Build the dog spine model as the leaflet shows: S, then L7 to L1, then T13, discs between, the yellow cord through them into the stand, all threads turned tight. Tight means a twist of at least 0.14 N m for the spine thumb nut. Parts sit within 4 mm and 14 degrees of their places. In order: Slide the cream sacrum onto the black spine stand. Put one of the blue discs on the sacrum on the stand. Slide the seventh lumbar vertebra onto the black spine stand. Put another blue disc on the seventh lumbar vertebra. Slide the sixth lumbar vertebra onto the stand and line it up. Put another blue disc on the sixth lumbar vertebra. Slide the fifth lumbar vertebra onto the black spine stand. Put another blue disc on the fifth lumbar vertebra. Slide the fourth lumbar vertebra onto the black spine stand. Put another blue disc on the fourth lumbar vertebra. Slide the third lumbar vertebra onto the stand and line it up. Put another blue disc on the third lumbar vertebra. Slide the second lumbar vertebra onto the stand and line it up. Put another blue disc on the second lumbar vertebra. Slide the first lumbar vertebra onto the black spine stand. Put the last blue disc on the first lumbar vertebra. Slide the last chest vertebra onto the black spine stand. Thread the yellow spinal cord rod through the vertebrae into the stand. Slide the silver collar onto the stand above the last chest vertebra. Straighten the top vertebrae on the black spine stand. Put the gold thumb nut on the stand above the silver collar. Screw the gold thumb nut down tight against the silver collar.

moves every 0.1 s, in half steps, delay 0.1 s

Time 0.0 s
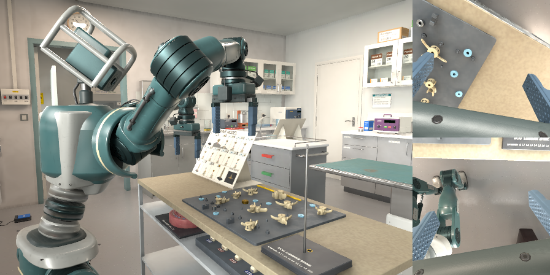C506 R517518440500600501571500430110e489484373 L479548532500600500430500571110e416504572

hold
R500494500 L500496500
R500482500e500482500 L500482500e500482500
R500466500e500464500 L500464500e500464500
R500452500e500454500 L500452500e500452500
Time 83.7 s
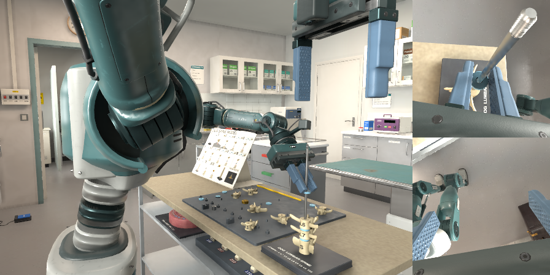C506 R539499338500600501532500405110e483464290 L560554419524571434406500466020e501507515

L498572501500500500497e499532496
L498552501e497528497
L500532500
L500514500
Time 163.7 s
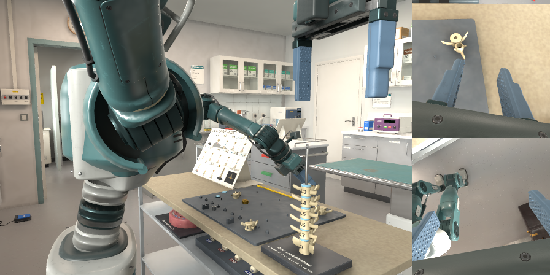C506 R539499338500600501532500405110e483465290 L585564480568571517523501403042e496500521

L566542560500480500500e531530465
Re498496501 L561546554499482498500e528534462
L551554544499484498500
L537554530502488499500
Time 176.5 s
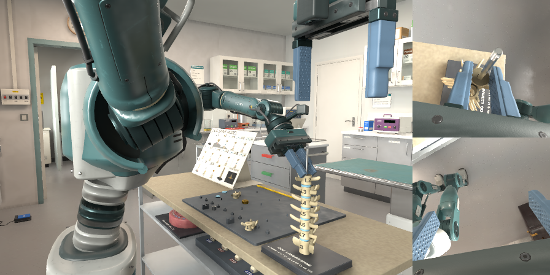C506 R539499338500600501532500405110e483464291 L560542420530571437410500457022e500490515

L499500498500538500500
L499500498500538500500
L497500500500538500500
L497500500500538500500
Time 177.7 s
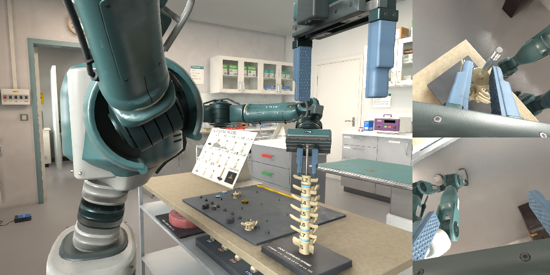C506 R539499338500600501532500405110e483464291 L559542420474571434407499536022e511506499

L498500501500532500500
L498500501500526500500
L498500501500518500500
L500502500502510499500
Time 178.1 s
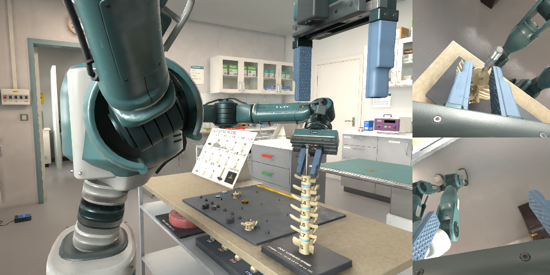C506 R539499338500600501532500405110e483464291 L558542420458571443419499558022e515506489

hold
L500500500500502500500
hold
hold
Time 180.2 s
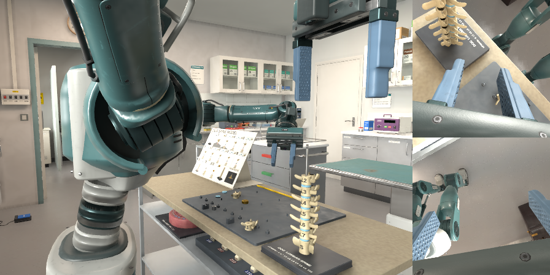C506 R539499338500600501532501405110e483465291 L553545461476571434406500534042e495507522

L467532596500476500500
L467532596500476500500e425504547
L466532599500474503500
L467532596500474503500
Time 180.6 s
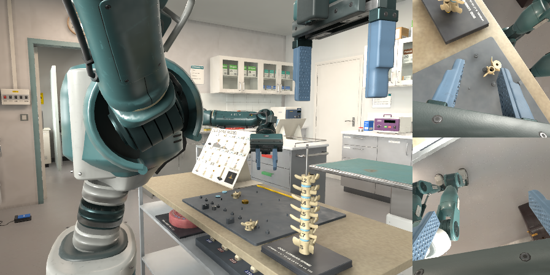C506 R539499338500600501532501405110e483465291 L546551482489571431401500516042e479509534

L466534599500474500500
L467532596502476499500
L467532596500476500500
L466532599500474500500
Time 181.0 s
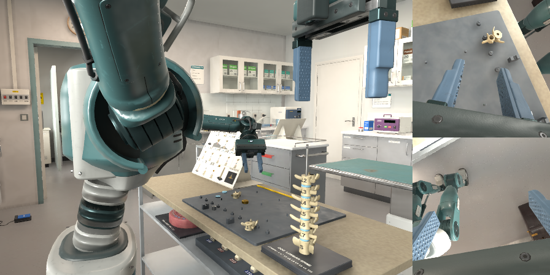C506 R539499338500600501532501405110e483465291 L540557500500571429400499499042e464511541

L466532599500474500500
L466532599500474500500
L467532596501474502500e464496506
L466532599501474502500
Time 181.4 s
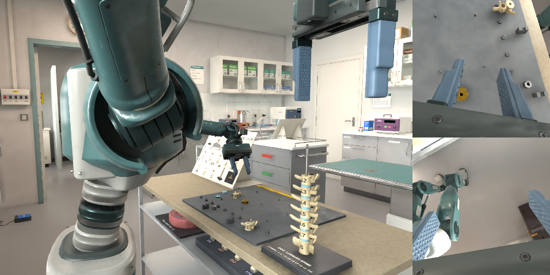C506 R539499338500600501532501405110e483465291 L532565523515570431402499479042e452512543

L468532597500474500500
L465536597500474500500
L469538589502476499500
L471542582502478499500
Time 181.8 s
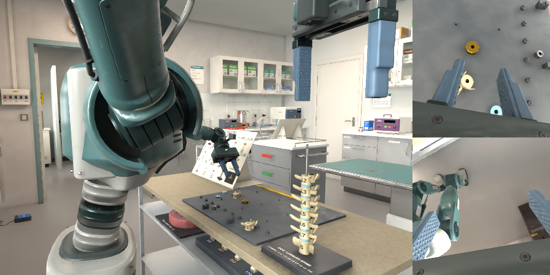C506 R539499338500600501532500405110e483464291 L525572544528570435408499460042e447513544

L477548570500478500500
L481554559501480502500
L489554534501486502500
L495550517500490500500
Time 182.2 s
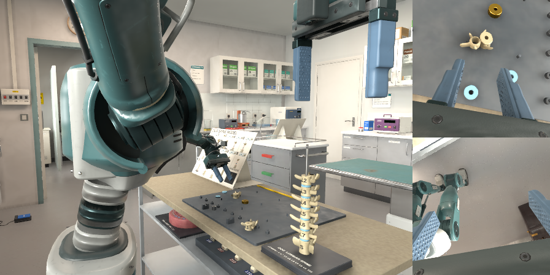C506 R539499338500600501532501405110e483465291 L521580558537570439415499447042e449517543

L500530503
hold
L500500500
L500500500
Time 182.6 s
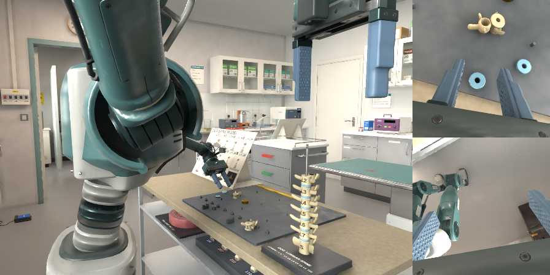C506 R539499338500600501532501405110e483464291 L520589561540570442418499442042e450520542

L500502500501500502497
L502512499
L502524499500500500497
L502526499
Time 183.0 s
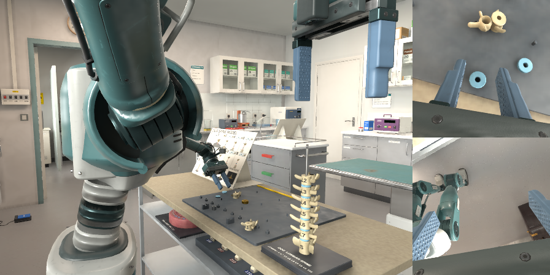C506 R539499338500600501532500405110e483464291 L520590561540571442418499442039e451521542

L500520500500500500497
L502510499
L500504500500500500497
hold
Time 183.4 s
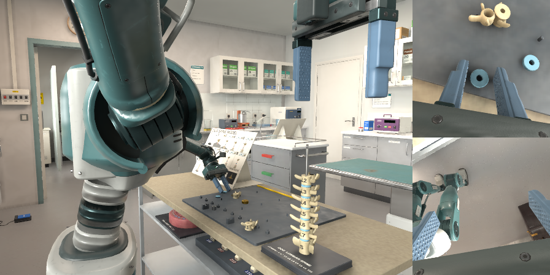C506 R539499338500600501532500405110e483464291 L520594561540571442418499442030e453523541

L500502500500500500497
hold
L500502500500500500497
hold
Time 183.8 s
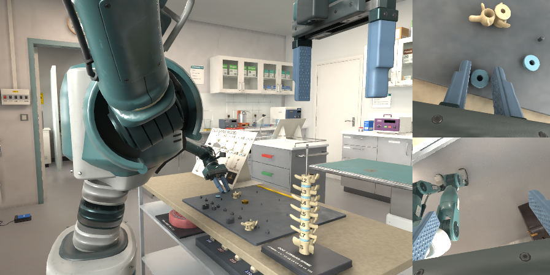C506 R539499338500600501532500405110e483464291 L520594561540571442418499442027e453523541

L500502500500500500497
hold
L500502500500500500497
hold
L500502500501500502497
L500500500
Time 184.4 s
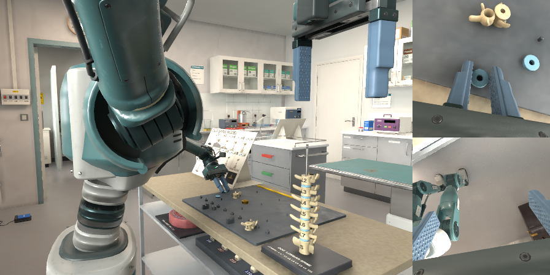C506 R539499338500600501532501405110e483464291 L520594561540570442418499442022e453524541

L500482500
L500458497500500500497
L504434486
L509422473
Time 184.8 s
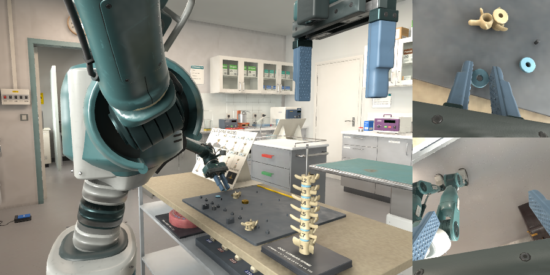C506 R539499338500600501532500405110e483464291 L520590560540571442418499442022e451521542

L515424452
L520434435499498498500
L523442423e460464504
L525446416
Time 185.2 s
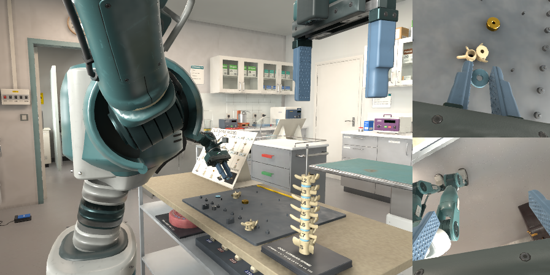C506 R539499338500600501532500405110e483464291 L523575551540571443419499442022e440512544

L527450412
L527454409498498501500
L527452406
L527452406
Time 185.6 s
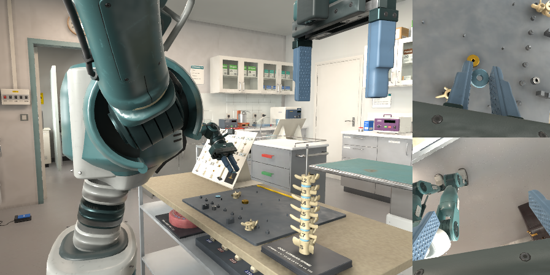C506 R539499338500600501532500405110e483464291 L527565535541571443419499441022e435508544

L527454409499498498500
L527456409
L527454406
L527454406500500500500
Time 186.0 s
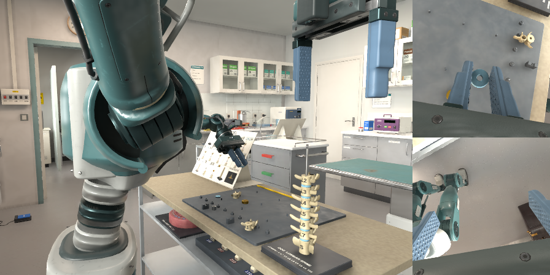C506 R539499338500600501532500405110e483464291 L534554513542571444420500440022e435506544

L529452408500498500500
L527454409e542486502
L527454409e550488498
L527454409500498500500e560488495
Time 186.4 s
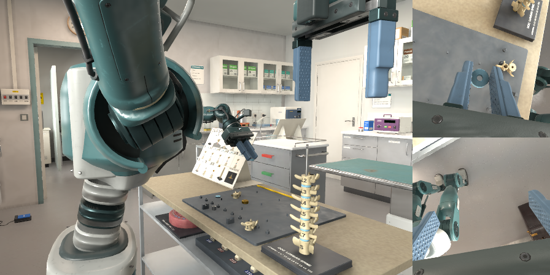C506 R539499338500600501532500405110e483464291 L539544494543571444421500439022e443505544

L527456409e565484494
L527454409e568482489
L529454408e576482483
L527454406500498500500e578478479
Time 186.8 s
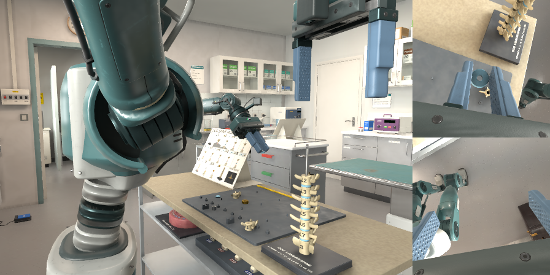C506 R539499338500600501532500405110e483464291 L544536477543572445421500438022e457502543

L527454406e578472473
L526456408499498498500e575470468
L525460406e576466460
L523462404500498500500
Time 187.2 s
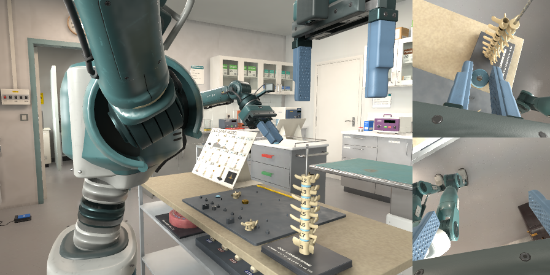C506 R539499338500600501532500405110e483464290 L551525454544572446422500437022e474496537

L521472404500498500500
L516482405
L510492420
L506498444499498498500
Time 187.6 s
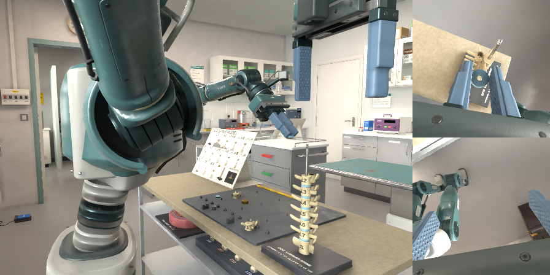C506 R539499338500600501532500405110e483464291 L555519437545572446423500436022e489489526

L502502470
hold
hold
hold
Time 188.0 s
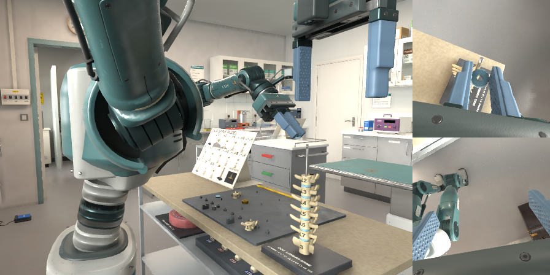C506 R539499338500600501532500405110e483464291 L556519426546571447424501435022e494488521

L512500486
L524502473
L527506470
L521510475
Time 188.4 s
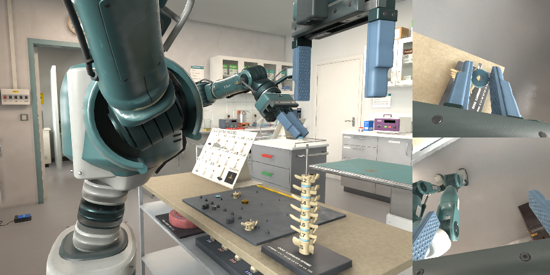C506 R539498338500600501532500405110e483464291 L557519424546571446424501436022e497488519

L512512486
L505514496
L500514500
L498512501
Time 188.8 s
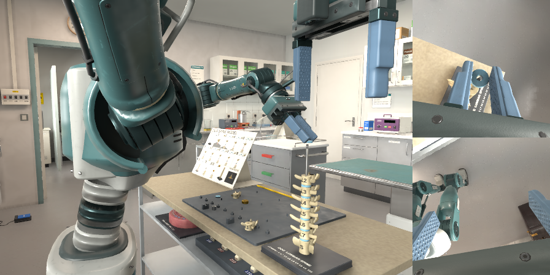C506 R539499338500600501532500405110e483464291 L561521420546571447424501436022e500489515

L500508500
hold
hold
hold
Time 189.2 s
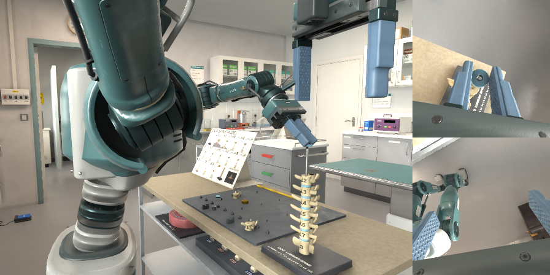C506 R539499338500600501532500405110e483464291 L561523420546571447424501436022e500490516

L498524501e498506504
L498552501e501516502
L500572500
L500574500
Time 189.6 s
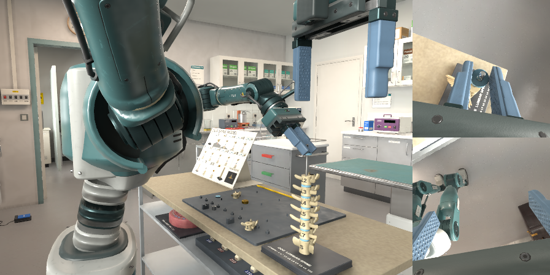C506 R539499338500600501532500405110e483464291 L561530420546571447424501436022e500491516

L500560500
L500536500
L500516500
L499506498
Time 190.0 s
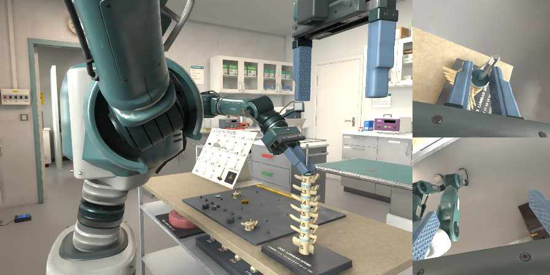C506 R539499338500600501532500405110e483464291 L561541420546571446423501436022e500498516

hold
hold
L500502500501500502510
hold
hold
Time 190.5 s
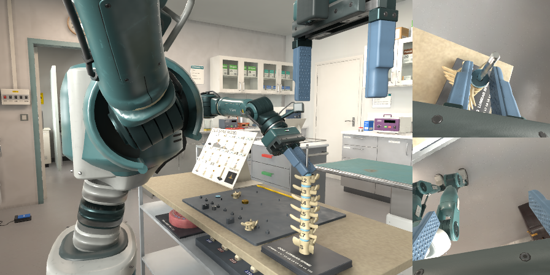C506 R539499338500600501532500405110e483464291 L561541420546571446424501436022e501498516

hold
L497498503
L490486513
L480474526500502500510
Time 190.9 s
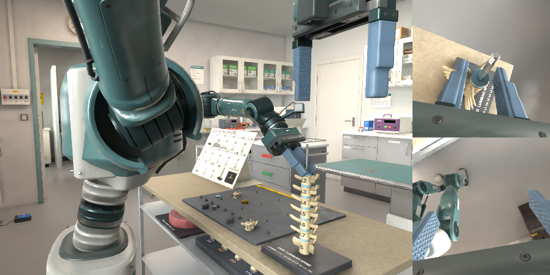C506 R539499338500600501532500405110e483464291 L561541420545571447424501436032e501498516

L465474543500506500500
L454488555500514500500
L452518562500522500500
L455548562498530501500
